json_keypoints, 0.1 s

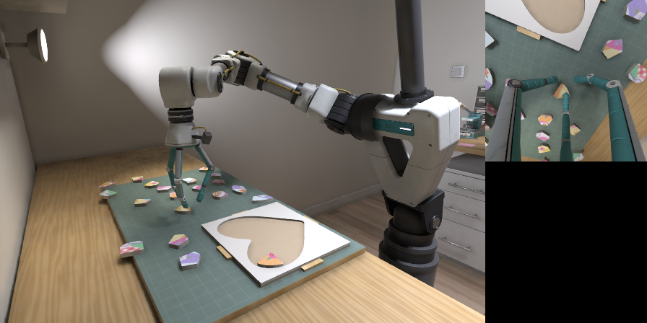R 626 -194 862, 0 2 -100, 100 -4 0, 38, tips 0 -26 199, 22 12 199, -22 12 199. Base. Camera 794 505 1169, -40 -87 -28, -90 43 -3
{"arm": {"points": [626.1, -196.5, 982.4, 596.7, -193.3, 862.5, 655.0, -195.6, 862.4], "thumb": [0.0, -26.1, 199.2], "index": [22.3, 12.4, 199.3], "middle": [-22.0, 12.3, 199.2]}, "base": [0.0, 0.0, 0.000]}

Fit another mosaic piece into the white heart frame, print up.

{"arm": {"points": [634.4, -226.8, 978.7, 605.5, -225.6, 858.6, 663.9, -228.3, 858.8], "thumb": [0.0, -26.1, 199.1], "index": [22.4, 12.4, 199.2], "middle": [-22.0, 12.4, 199.2]}, "base": [0.0, -0.1, 0.000]}
